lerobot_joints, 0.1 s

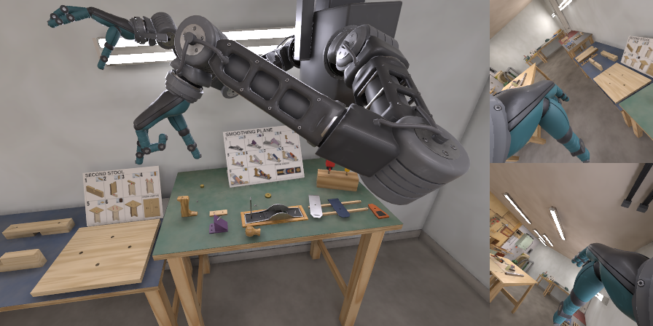R joints 67 -2 -43 78 1 -45 37, 720 126 698, 74 35 -57, 52 24 82, 96, tips 15 -12 123, 21 106 124, 4 106 125, -13 107 122. L joints 25 64 -8 121 57 -87 31, 506 364 482, 0 0 -100, -100 0 0, 72, tips 15 12 123, 15 -106 124, 6 -44 75, -10 -40 66. Torso joints 648. Base. Camera 382 791 680, -7 -88 -47, -99 11 -5
{"right_j1.pos": 66.6, "right_j2.pos": -2.2, "right_j3.pos": -43.1, "right_j4.pos": 78.5, "right_j5.pos": 1.1, "right_j6.pos": -44.9, "right_j7.pos": 37.3, "right_grip.pos": 100, "right_thumb_x.pos": 15.0, "right_thumb_y.pos": -12.1, "right_thumb_z.pos": 123.1, "right_index_x.pos": 21.1, "right_index_y.pos": 105.7, "right_index_z.pos": 124.2, "right_middle_x.pos": 4.0, "right_middle_y.pos": 106.4, "right_middle_z.pos": 125.3, "right_ring_x.pos": -12.5, "right_ring_y.pos": 106.7, "right_ring_z.pos": 121.6, "left_j1.pos": 24.6, "left_j2.pos": 63.6, "left_j3.pos": -7.9, "left_j4.pos": 121.1, "left_j5.pos": 57.1, "left_j6.pos": -86.7, "left_j7.pos": 31.0, "left_grip.pos": 75, "left_thumb_x.pos": 15.1, "left_thumb_y.pos": 12.3, "left_thumb_z.pos": 123.0, "left_index_x.pos": 15.3, "left_index_y.pos": -105.6, "left_index_z.pos": 123.8, "left_middle_x.pos": 6.3, "left_middle_y.pos": -43.8, "left_middle_z.pos": 74.7, "left_ring_x.pos": -10.2, "left_ring_y.pos": -40.2, "left_ring_z.pos": 66.2, "t1.pos": 647.7, "forward.pos": 0.0, "left.pos": 0.0, "turn_left.pos": 0.0}

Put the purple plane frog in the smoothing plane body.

{"right_j1.pos": 66.9, "right_j2.pos": -2.3, "right_j3.pos": -43.1, "right_j4.pos": 78.1, "right_j5.pos": 1.1, "right_j6.pos": -44.7, "right_j7.pos": 37.3, "right_grip.pos": 100, "right_thumb_x.pos": 14.9, "right_thumb_y.pos": -12.0, "right_thumb_z.pos": 123.1, "right_index_x.pos": 21.1, "right_index_y.pos": 105.6, "right_index_z.pos": 124.2, "right_middle_x.pos": 3.9, "right_middle_y.pos": 106.3, "right_middle_z.pos": 125.3, "right_ring_x.pos": -12.6, "right_ring_y.pos": 106.7, "right_ring_z.pos": 121.6, "left_j1.pos": 25.1, "left_j2.pos": 63.4, "left_j3.pos": -8.1, "left_j4.pos": 120.8, "left_j5.pos": 56.9, "left_j6.pos": -86.7, "left_j7.pos": 30.9, "left_grip.pos": 75, "left_thumb_x.pos": 15.0, "left_thumb_y.pos": 11.9, "left_thumb_z.pos": 123.1, "left_index_x.pos": 15.4, "left_index_y.pos": -105.7, "left_index_z.pos": 124.1, "left_middle_x.pos": 6.5, "left_middle_y.pos": -43.5, "left_middle_z.pos": 75.3, "left_ring_x.pos": -10.2, "left_ring_y.pos": -40.2, "left_ring_z.pos": 66.1, "t1.pos": 647.7, "forward.pos": -31.1, "left.pos": 0.0, "turn_left.pos": 0.0}
